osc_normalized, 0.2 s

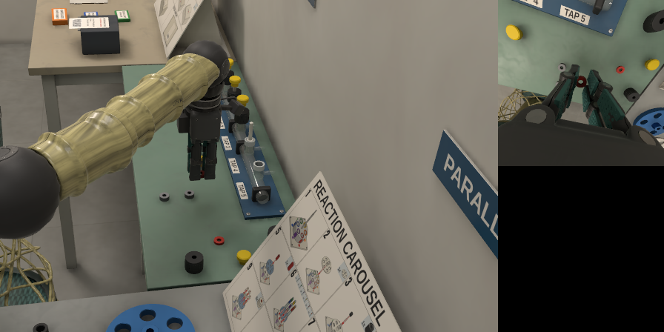R 645 -189 109, -1 0 -100, 14 -99 0, 18. Camera 616 -1268 881, 9 81 -58, 100 -7 7

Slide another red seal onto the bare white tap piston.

[0.151, 0.214, 0.091, 0.000, 0.000, 0.000, 0.80]
